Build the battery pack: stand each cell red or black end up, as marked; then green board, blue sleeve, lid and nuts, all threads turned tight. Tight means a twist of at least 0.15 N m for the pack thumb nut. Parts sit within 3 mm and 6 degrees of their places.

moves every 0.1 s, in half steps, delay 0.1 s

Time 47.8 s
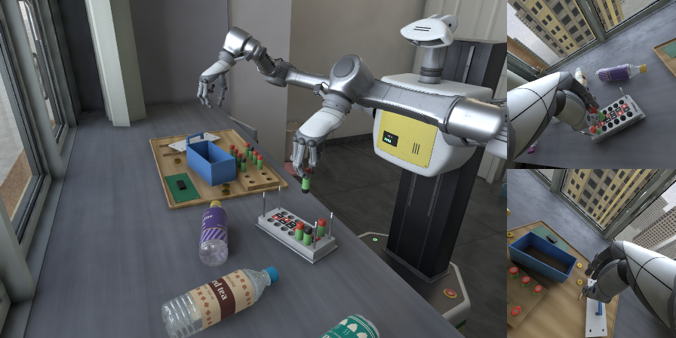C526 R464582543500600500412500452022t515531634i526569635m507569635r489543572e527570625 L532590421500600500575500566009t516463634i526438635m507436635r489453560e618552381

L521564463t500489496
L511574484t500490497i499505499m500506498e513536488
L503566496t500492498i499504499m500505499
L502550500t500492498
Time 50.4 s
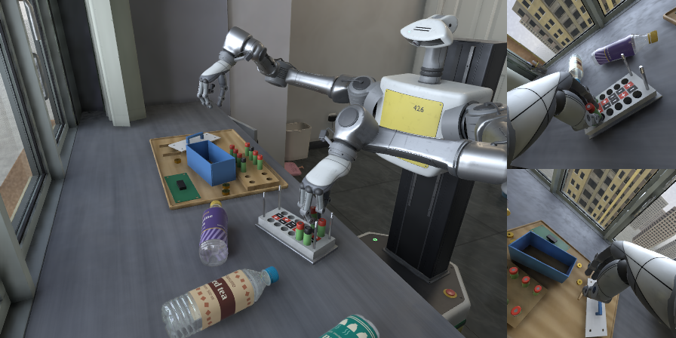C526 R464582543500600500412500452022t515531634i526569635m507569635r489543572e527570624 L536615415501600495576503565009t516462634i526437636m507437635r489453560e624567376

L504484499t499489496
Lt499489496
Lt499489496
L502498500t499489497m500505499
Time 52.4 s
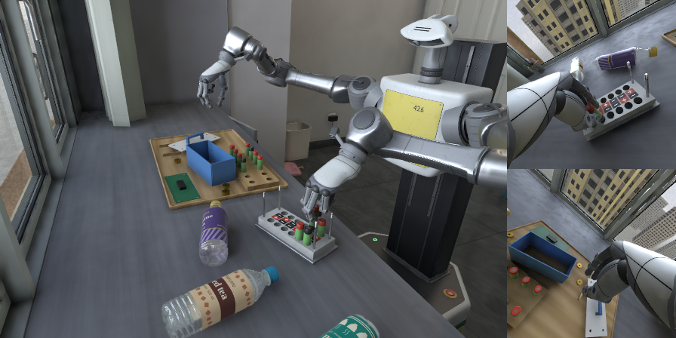C526 R464582543500600500412500452022t515531634i526569635m507569635r489543572e527570624 L536614414488599504575507565009t516463634i526438635m507437635r489453560e632570373

L504512501t499489497e495502503
L502514500t498489497
L502516500t498489497
L502518498t498489496
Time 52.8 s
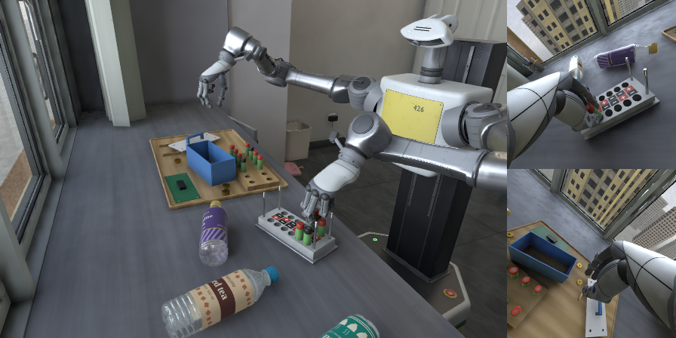C526 R464582543500600500412500452022t515531634i526569635m507569635r489543572e527570624 L536617414488599504575507565009t516463634i526438635m507437635r489453560e632570373

L502516500t498489496
L502512500t498489496
L502506500t498489497
Lt498489497
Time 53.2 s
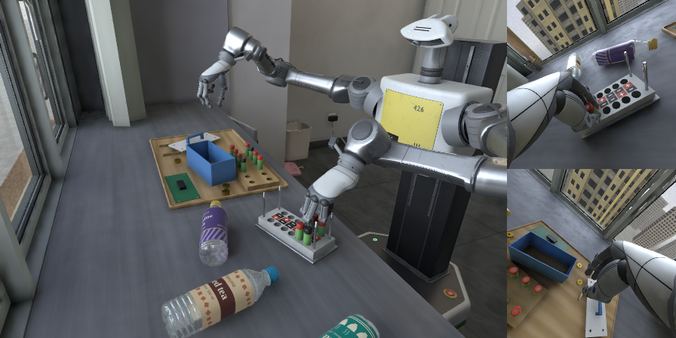C526 R464582543500600500412500452022t515531634i526569635m507569635r489543572e527570625 L536620414488599504575507565009t516463634i526438635m507437635r489453560e632573373

Lt498489497
Lt498489496
Lt499491498i499505499m500503499
Lt499497500i500502500m500501500
Lt500501500i500500499m500499500
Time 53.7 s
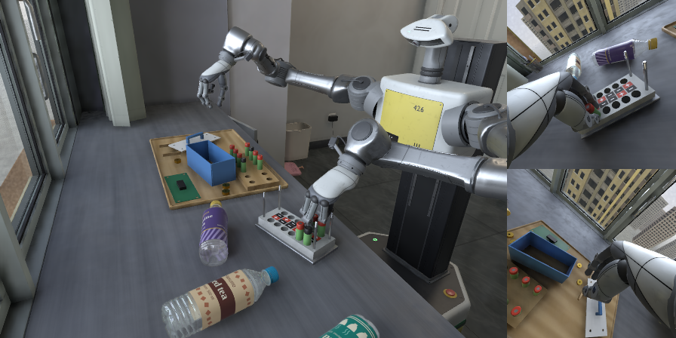C526 R464582543500600500412500452022t515531634i526569635m507569635r489543572e527570625 L536620414488599504575507565009t516463634i526437635m507437635r489453560e632573373

Li500499500
Lt500501500m500499500
Lt500501500i500499500m500499500
Lt500503500i499497500m500497500
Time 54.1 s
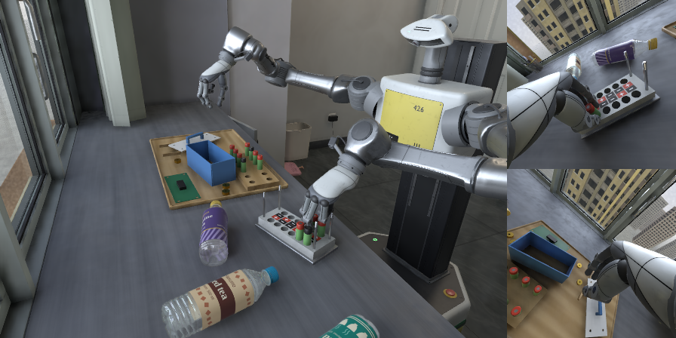C526 R464582543500600500412500452022t515531634i526569635m507569635r489543572e527570624 L536620414488599504575507565013t516465634i527436636m507435636r489453560e632573373

Lt499504499i499495499m500495499
Lt500502500i500497500m500497500
hold
hold
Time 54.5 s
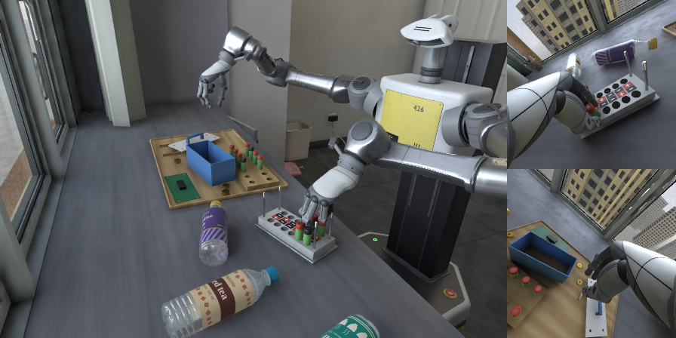C526 R464582543500600500412500452022t515531634i526569635m507569635r489543572e527570624 L536620414488599504575507565020t516468634i526432635m507431635r489453560e632573373

L502496498
L502492498
L502476500
L502458502
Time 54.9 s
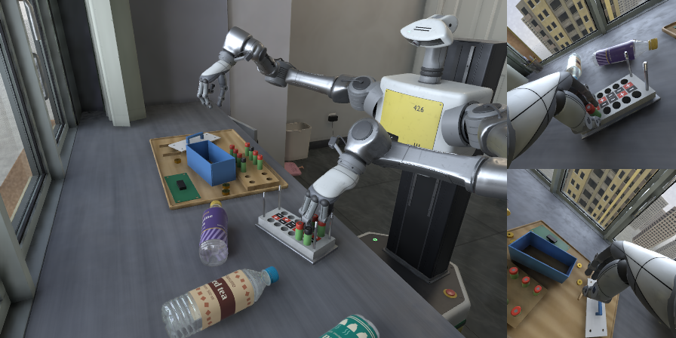C526 R464582543500600500412500452022t515531634i526569635m507569635r489543572e527570624 L536620414488599504575507565020t516468634i526432635m507431636r489453560e632572373

L500434508i500499500m500499500r500502505
L496422520500502498500
L484438548498506498500t500501500i499499500r500501506e455462520
L475464577498508498500r500501506e428470533
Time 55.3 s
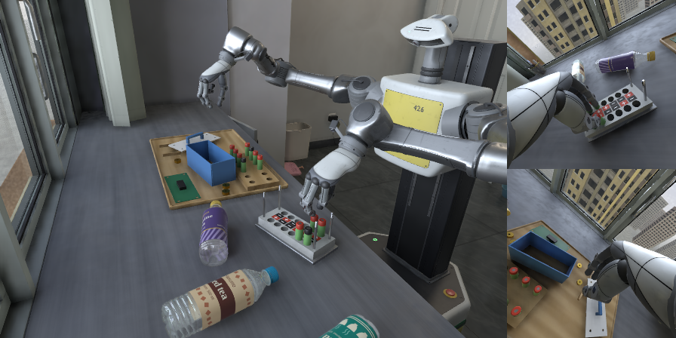C526 R464582543500600500412500452022t515531634i526569635m507569635r489543572e527570624 L536607416488599504576507565020t516468634i526431635m507431636r489455564e631566374

L470486592499510496500r500501505
L469500596499510496500
L468506598498510498500
L468506598498510498500r500500501
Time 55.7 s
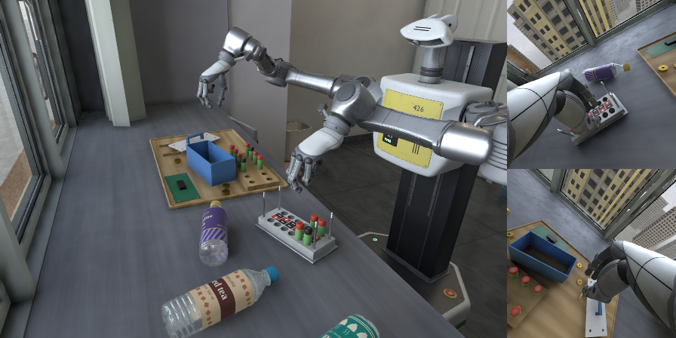C526 R464582543500600500412500452022t515531634i526569635m507569635r489543572e527570624 L529603434491600503580505560022t515469634i525431635m507430636r489456570e615562381

L468506598498512498500
L469508596498512498500e425498561
L469508596498510498500
L469506596498510498500
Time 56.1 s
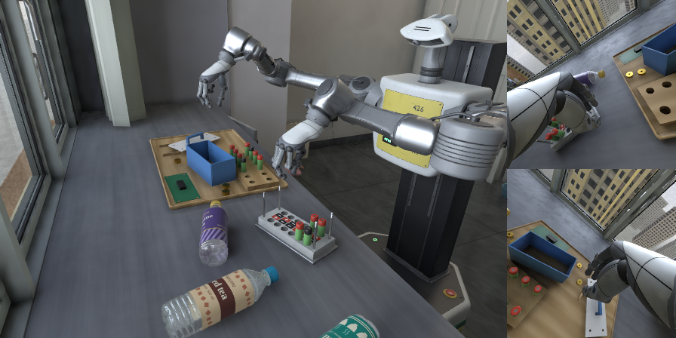C526 R464582543500600500412500452022t515531634i526569635m507569635r489543572e527570624 L522605455494600502585504553022t515469634i525431635m507430636r489456571e597562393

L469506596500512498500
L469506596500510498500
L469506596498510498500e444496579
L469506596498510498500e450494580
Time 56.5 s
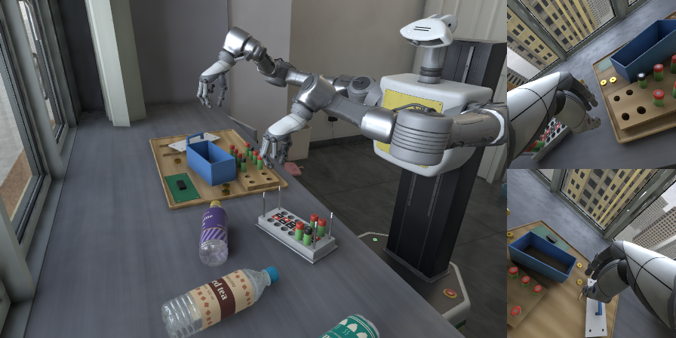C526 R464582543500600500412500452022t515531634i526569635m507569635r489543572e527570624 L515607476497600502589502546022t515469634i525431635m507430636r489456571e583562408

L469506596500512498500
L470508592500512498500
L474518579500508500500
L482530558500506500500
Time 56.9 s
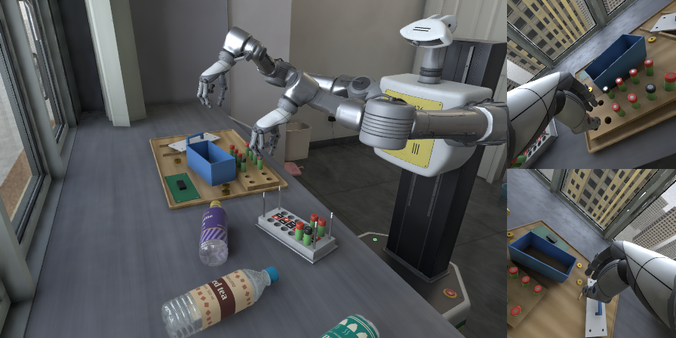C526 R464582543500600500412500452022t515531634i526569635m507569635r489543572e527570624 L508609497500600500592500539022t515469634i525431635m507430636r489456571e573562426

L492534531
L498532508
L502520498
hold
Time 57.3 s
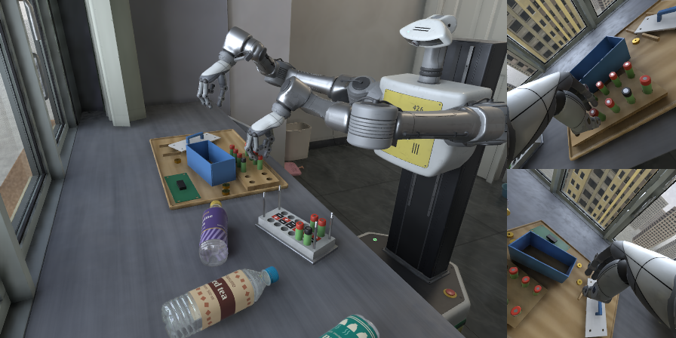C526 R464582543500600500412500452022t515531634i526569635m507569635r489543572e527570624 L505616505500600500593500537022t515469634i525431635m507430636r489456571e569566433

hold
hold
Lt500498500i500502500m500502500
Lt501495500i500505500m500506500
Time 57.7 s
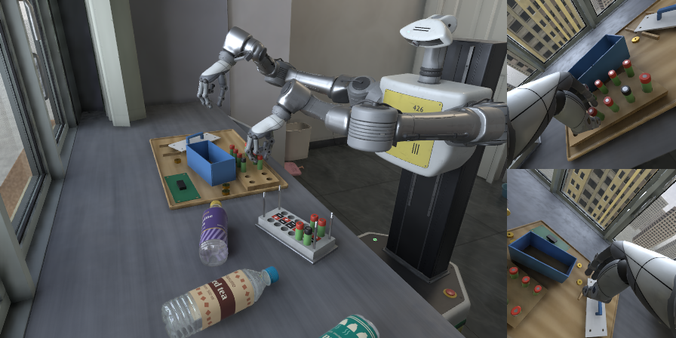C526 R464582543500600500412500452022t515531634i526569635m507569635r489543572e527570624 L505617505500600500593500536021t515469634i525431635m507430636r489456571e569567433

Lt501495500i500505500
Lt501495500i500505500m500506500
Lt500500499i500505500m500501500
Lt500499500i500502500m500502499
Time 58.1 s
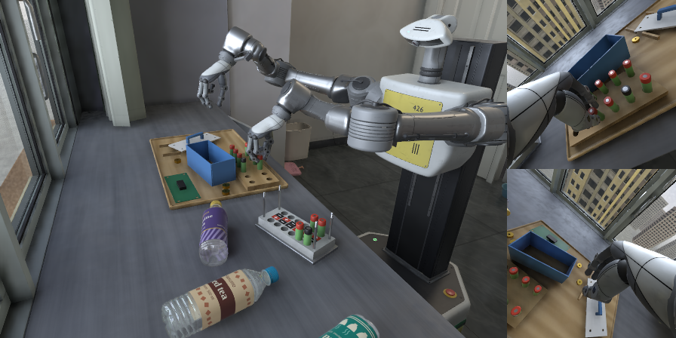C526 R464582543500600500412500452022t515531634i526569635m507569635r489543572e527570624 L505617505500600500593500537012t516465635i526436636m507436636r489456571e569567433

Lt501494498i500502499m500503498r500500499
Lt501489498i499502499m500505498r500500497
L504494501t501490497
L504478501t501491498i499504499r500500497e502480502
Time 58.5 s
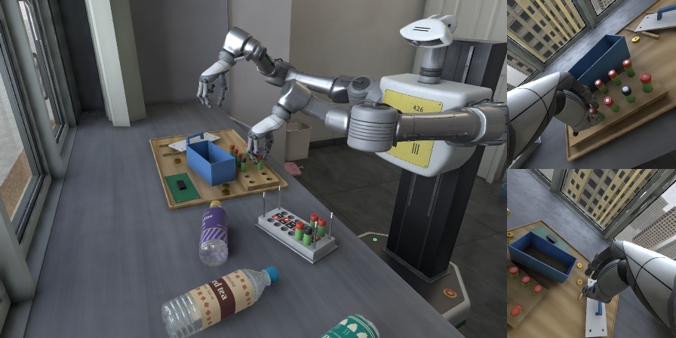C526 R464582543500600500412500452022t515531634i526569635m507569635r489543572e527570624 L505617505500600500593500537010t516463634i526437636m507437636r489456569e569567433

L503458495t501492498r500500497e504468499
L507444473500498500500t501493498r500500497e509472484
L513440445500494500500e520472459
L516450420500492500500t501491497i499505498m500505498r500499497
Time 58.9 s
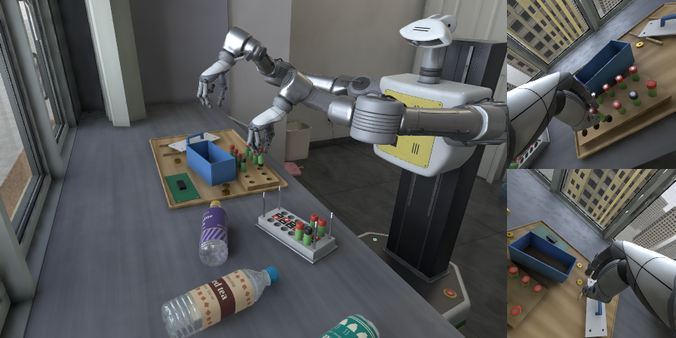C526 R464582543500600500412500452022t515531634i526569635m507569635r489543572e527570624 L506608501500600500593500538010t516463634i526437636m507437636r489456566e571562431

L521462406500490500500t501490497m500506498
L522470398500490500500t501488497i499505498r500499497
L522472398498490500500t501489497m499506497r500499497
L520472400498490498500t501489497e545486436
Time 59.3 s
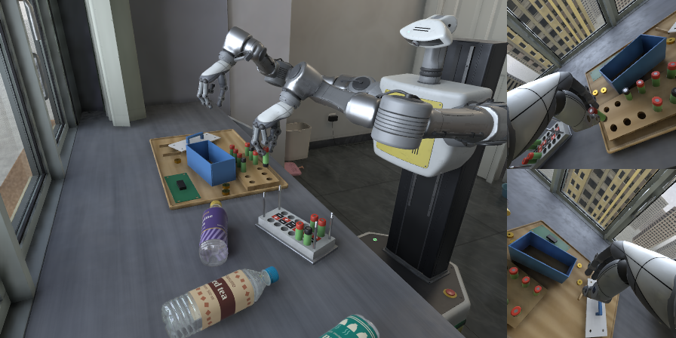C526 R464582543500600500412500452022t515531634i526569635m507569635r489543572e527570624 L509601481499600501590500544010t516463634i526437635m507437636r489455562e578558417

L520472400500488498500t501489497r500499498e549484438
L522470398500488500500t501489496
L522470398498490500500t501489497
L522470398498490500500t500493498i499504499m500504499
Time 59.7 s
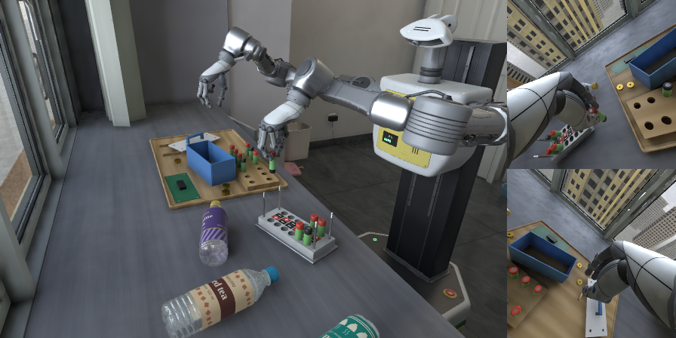C526 R464582543500600500412500452022t515531634i526569635m507569635r489543572e527570624 L514595459500600500586500551009t516463634i526437635m506437635r489454560e589555403

L520472398500488500500t500492497m500505498
L522472398500488500500t500492498m500504499
L522470398498490500500t500491498m500505498e555488460
L522470398498490500500t500492498e554488464
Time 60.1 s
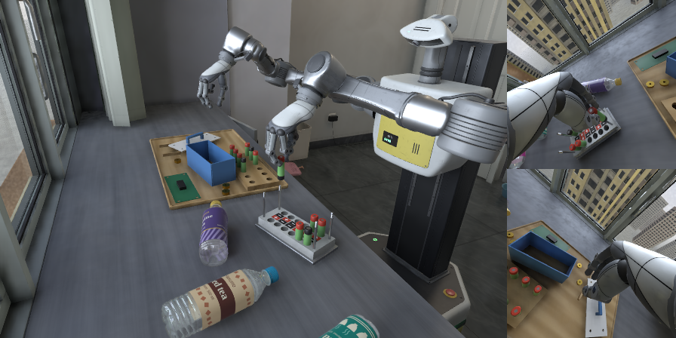C526 R464582543500600500412500452022t515531634i526569635m507569635r489543572e527570625 L518589438500600500582500558010t516463634i525437636m506437636r489454560e601554391

L522476400500490500500t500490497i499505498e551496467
L521496406500490500500t500489497m500506497e549506469
L517520416500490500500t500489496
L512548441t500489496
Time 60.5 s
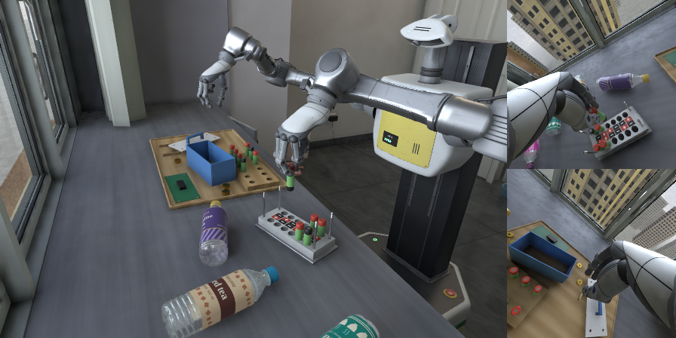C526 R464582543500600500412500452022t515531634i526569635m507569635r489543572e527570625 L522587417500600500577500564009t516463634i525437635m506437636r489454560e614553384

L508570471t500490497m500505498
L506580491498498500500t500493498i499504499m500504498
L502576498t500493498r500500501
L502560500t500492498
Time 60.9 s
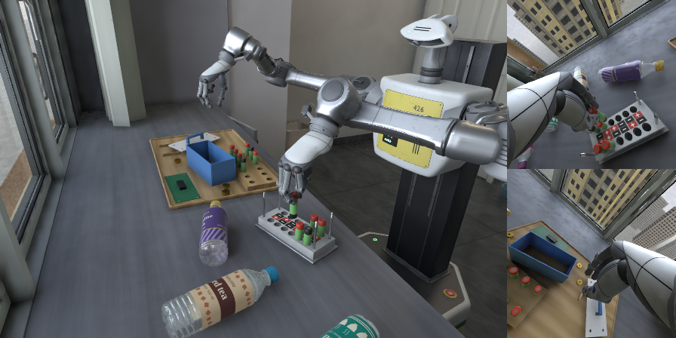C526 R464582543500600500412500452022t515531634i526569635m507569635r489543572e527570625 L523602411500600500576500565010t516463634i525437635m507437636r489454560e618560380

L504542501t500492498e498520498
L504520501t500492498
Lt500492498
Lt500492498
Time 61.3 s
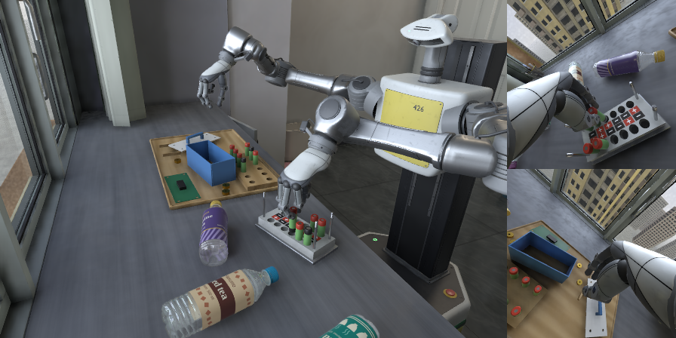C526 R464582543500600500412500452022t515531634i526569635m507569635r489543572e527570625 L523610411500600500576500565010t516463634i525437636m507437635r489454561e618565379

Lt500492498
Lt500492498
L502498498499500504500t500492498
L502500500499500506500t499492498
L504506501t499492498
L504510501t499492498
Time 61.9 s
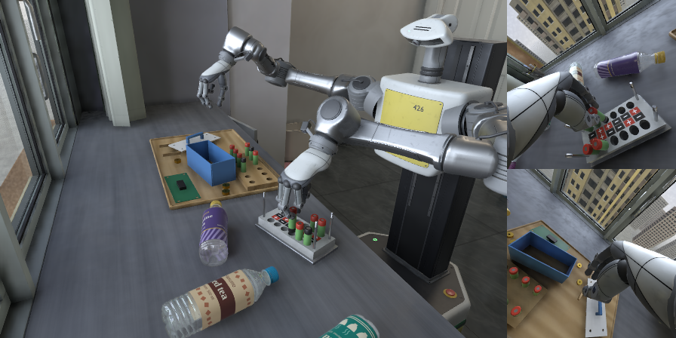C526 R464582543500600500412500452022t515531634i526569635m507569635r489543572e527570625 L523610411498600499576502565010t516463634i525437636m507437635r489454561e618566379

L502512498t499492498m500504499
L502514498t499492498
L502516500t499492498
L502518500t499492497m500504498
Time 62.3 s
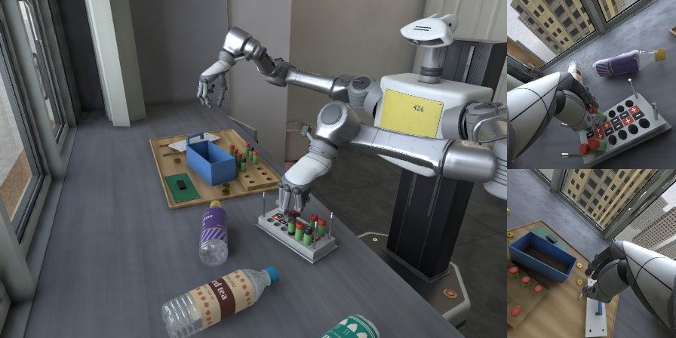C526 R464582543500600500412500452022t515531634i526569635m507569635r489543572e527570625 L523613411498600499576502565010t516463634i525437636m507437636r489454561e618568378

L502516500t499492497
L502512500t499492497
Lt499492498
L504500499t499492498
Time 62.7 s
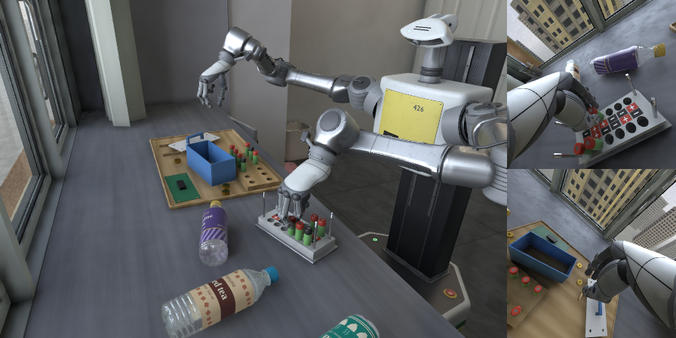C526 R464582543500600500412500452022t515531634i526569635m507569635r489543572e527570625 L523616411498600499576502565010t516463634i525437636m507437636r489454561e618570378

Lt499492498
Lt499492498
Lt499494499i500503499m500503499
Lt500498500i500501500m500501500
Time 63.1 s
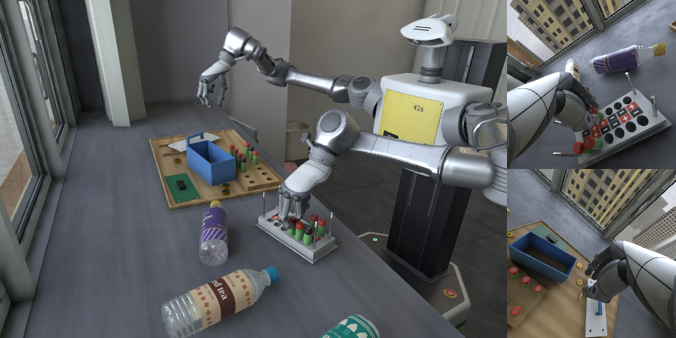C526 R464582543500600500412500452022t515531634i526569635m507569635r489543572e527570625 L523616411498600499576502565010t516463634i525437636m507437636r489454561e618570378

Lt500500499i500499500m500499500
Lt500500499
Lt500501500i500499500m500499500
Lt500501500i500499500m500499500
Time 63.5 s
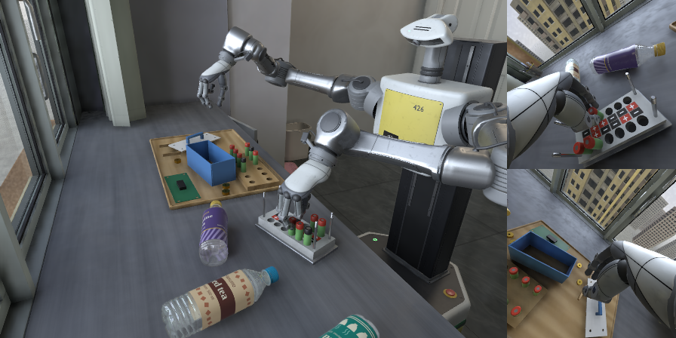C526 R464582543500600500412500452022t515531634i526569635m507569635r489543572e527570625 L523616411498600499576502565013t516465634i526436636m507435636r489454561e618570378

Lt500503500i499497500m500497500
Lt499504500i500495500m500495500r500501503
Lr500502506
Lt500501500m500498499r500503507
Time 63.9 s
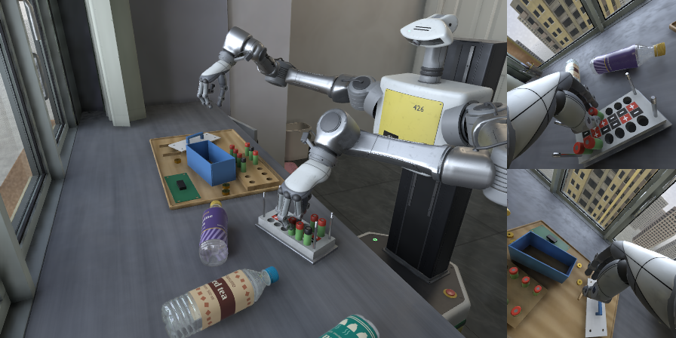C526 R464582543500600500412500452022t515531634i526569635m507569635r489543572e527570625 L523616411498600499576502565019t516468634i525433636m507432636r489454561e618570378

Lr500501506
L502496500r500500504
L502492500r500500503
L502474500
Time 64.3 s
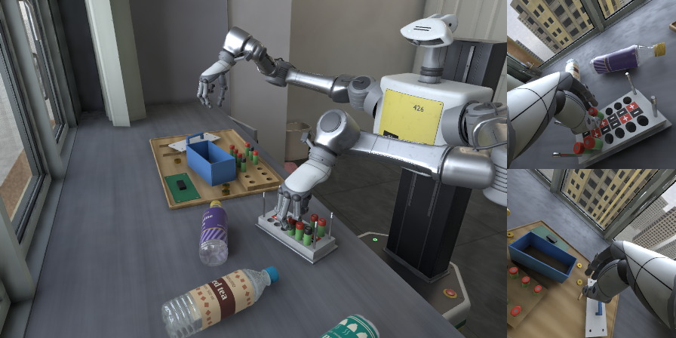C526 R464582543500600500412500452022t515531634i526569635m507569635r489543572e527570625 L523616411498600499576502565022t515469634i526430636m507430635r489456569e618570378

L502454500
L500430510502502500500
L497420528e483454515
L488440559500506500500e462464525
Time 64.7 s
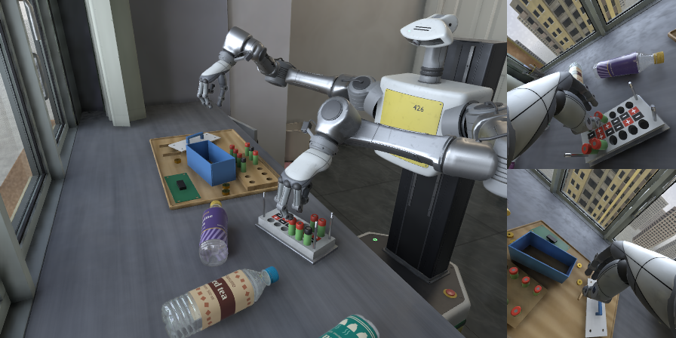C526 R464582543500600500412500452022t515531634i526569635m507569635r489543572e527570625 L522607412498600500576502565022t515469634i526430636m507430635r489457571e618565379

L483472588498508500500e442482535
L478496604500510500500e433496542
L477506606500510500500e432500546
L479508606500510500500
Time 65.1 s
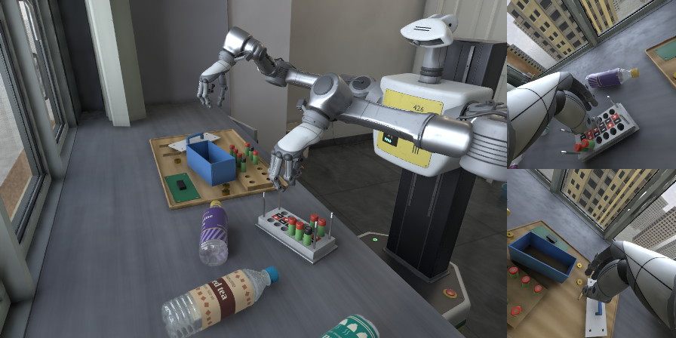C526 R464582543500600500412500452022t515531634i526569635m507569635r489543572e527570624 L518600432498600500580502560022t515469634i526430636m507430635r489457571e604560388

L481508606500508500500
L479510606502508500500
L478510604502510500500
L479510604500510498500e440500566
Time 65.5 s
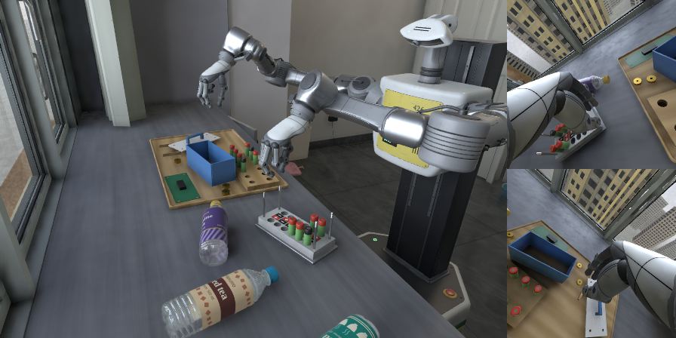C526 R464582543500600500412500452022t515531634i526569635m507569635r489543572e527570624 L514602452498600500583502556022t515469634i526430636m507430635r489457571e593561397

L479510604500510500500e444498568
L479508606500510500500
L479508606502510500500
L479510606502510500500
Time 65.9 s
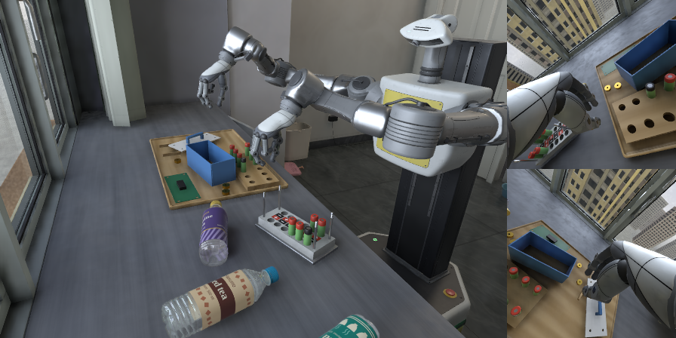C526 R464582543500600500412500452022t515531634i526569635m507569635r489543572e527570624 L508604474499600499587501549022t515469634i526430636m507430635r489457571e581560412

L479510604502510500500
L479508604500508502500e460502588
L479508604500508502500e466500589
L481508606502510500500e470504592
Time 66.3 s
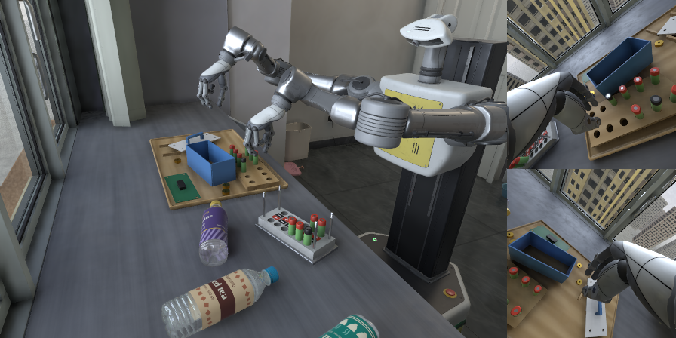C526 R464582543500600500412500452022t515531634i526569635m507569635r489543572e527570624 L503607497500600500590500544022t515469634i526430636m507430635r489457571e571561430

L480512602502510500500e474510591
L483520588502508502500e480514582
L488530569502506502500e488518563
L495536538e493522533
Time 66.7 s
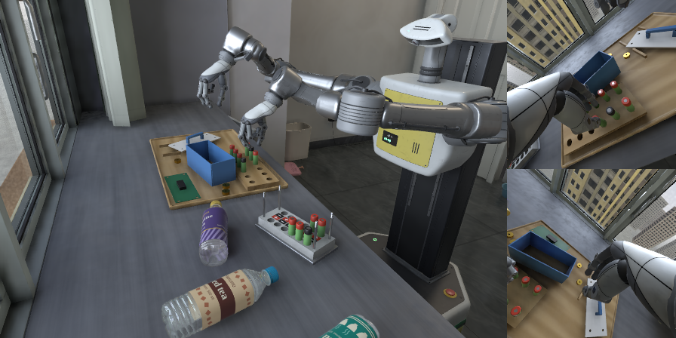C526 R464582543500600500412500452022t515531634i526569635m507569635r489543572e527570624 L498611521500600500593500537022t515469634i526430636m507430635r489457571e565563452

L498532510e496524511
L500518498
hold
hold
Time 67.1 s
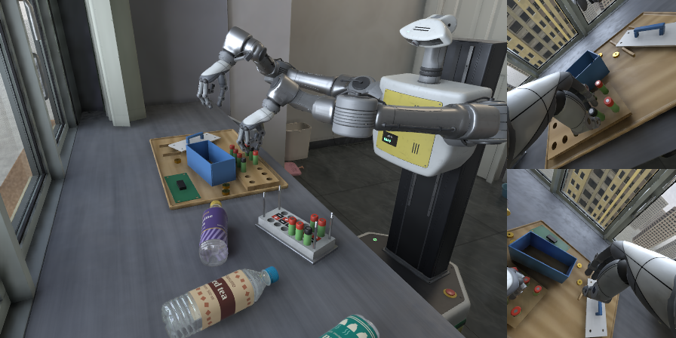C526 R464582543500600500412500452022t515531634i526569635m507569635r489543572e527570624 L498617524500600500593500536022t515469634i526430636m507430635r489457571e565566453

L502498498
Lt500499500i500503499m500501500
Lt501495500i500506499m500504500
Li500506500m500504500
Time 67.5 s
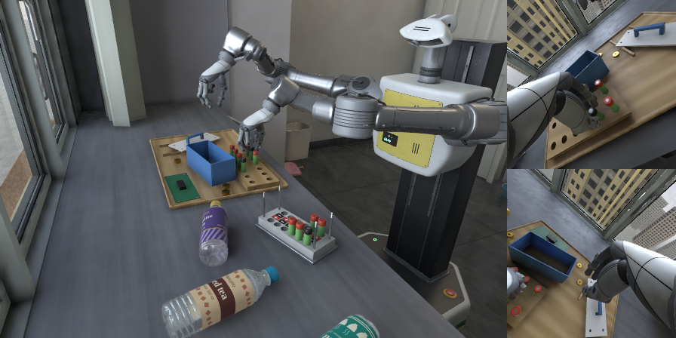C526 R464582543500600500412500452022t515531634i526569635m507569635r489543572e527570624 L497617524500600500593500536020t515468634i526432635m507431635r489457571e565566453

Lt501496500m500504500
Lt501496500i500504500m500504500
Lt500501500i500506500m500505500
Lt500498499i500502499m500500499
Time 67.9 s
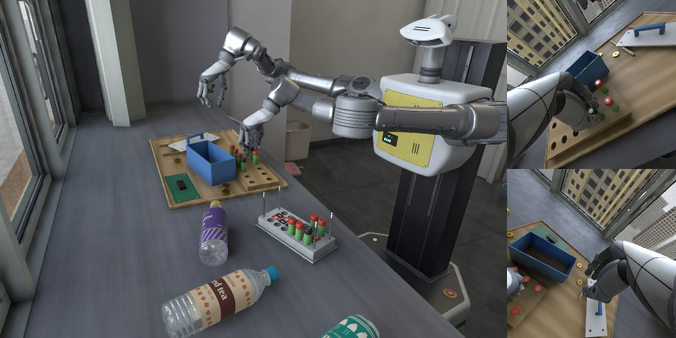C526 R464582543500600500412500452022t515531634i526569635m507569635r489543572e527570624 L497617524500600500593500536012t516464635i526437636m507435635r489457571e565566453

Lt501493498i499502499m500501499r500500499
Lt501487496i499502498m500502498r500500497
L504498501t501489497
L504494501t500493499r500500497
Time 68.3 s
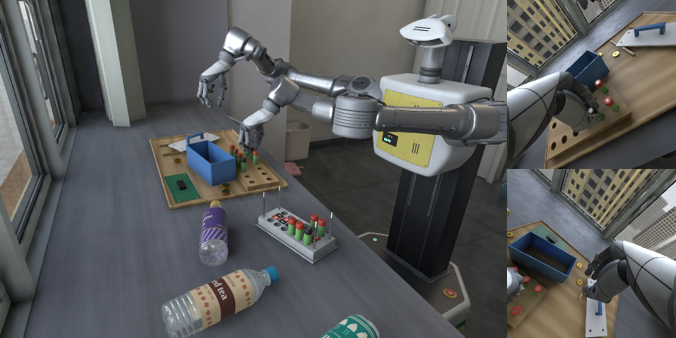C526 R464582543500600500412500452022t515531634i526569635m507569635r489543572e527570624 L498617524500600500593500536010t516462634i526437635m507435635r489457569e565566453

L502476500t500494499r500500497
L502454498t500494498r500500497
L505430495t500493498r500500497
L507412487t500493498i499504499r500499497
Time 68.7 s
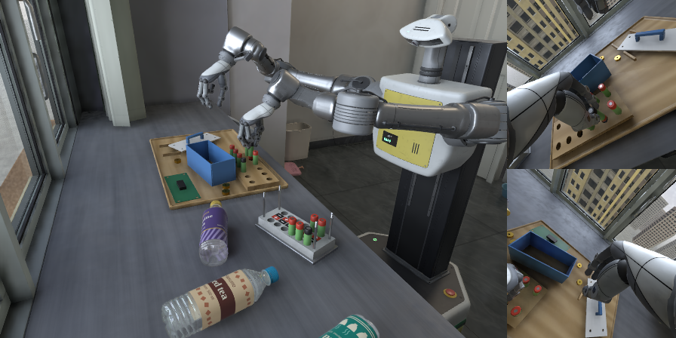C526 R464582543500600500412500452022t515531634i526569635m507569635r489543572e527570624 L498611524500600500593500536010t516463634i526437635m507435635r489456565e565564453

L513414464500498500500t500492498m500504499r500499497
L523432435500494500500t500491497i499505498r500499497e517462446
L531466414500492500500t501490497i499506498m500505498r500499498e521478425
L536492401498492498500t501490497
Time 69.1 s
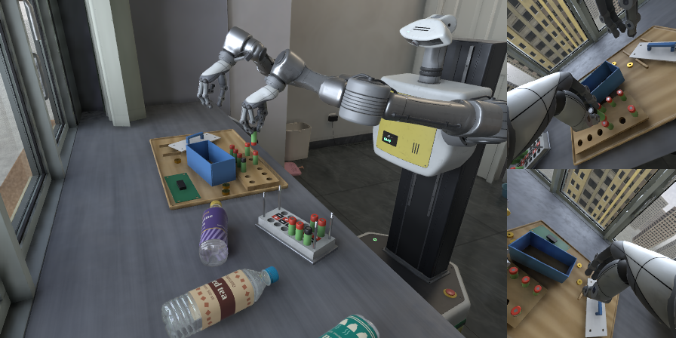C526 R464582543500600500412500452022t515531634i526569635m507569635r489543572e527570624 L501595514499600501592501539010t516463634i526438635m507435635r489455562e567555447

L537508397498490498500t500490497r500498499
L535510397500490498500t500490497
L537510397500490498500t500490497
L537510397498490498500t501490497e538510420
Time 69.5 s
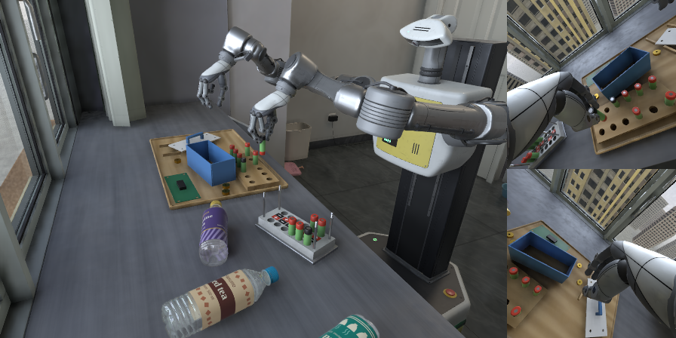C526 R464582543500600500412500452022t515531634i526569635m507569635r489543572e527570624 L508596492499600501589500545009t516463634i526438635m507435635r489453560e573556427

L537512397498490500500t501490497e544508421
L535512397498490500500t501490497e548512422
L537512397498490498500t501490497e552514425
L537510397500490498500t501490497e557510428
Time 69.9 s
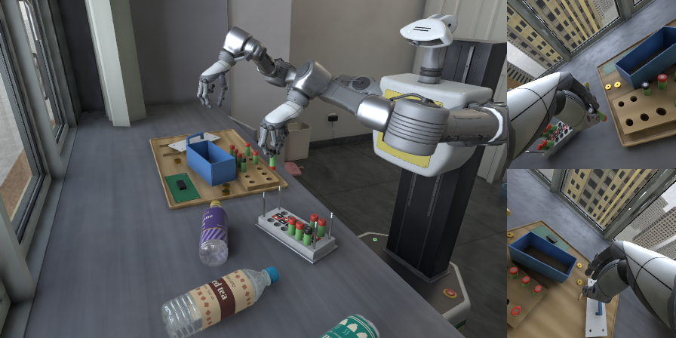C526 R464582543500600500412500452022t515531634i526569635m507569635r489543572e527570624 L515599471499600500586501551009t516463634i526438635m507435635r489453560e583558409

L537510397500490498500t501490497
L535510397498490498500t501490497
L534508399498490500500t501490497
L534508399500490500500t501490497
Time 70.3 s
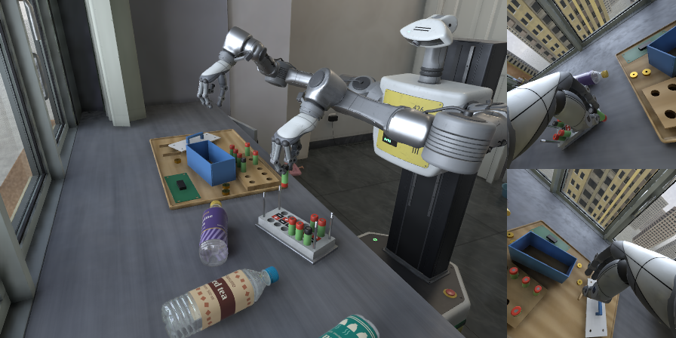C526 R464582543500600500412500452022t515531634i526569635m507569635r489543572e527570624 L522601449500600500582500557009t516463634i526438635m507435635r489453560e596561394

L536508399500492500500t501490497
L536510401498492500500t501490497e570504455
L532514409498490500500t501490497
L527516424500492498500t501490497
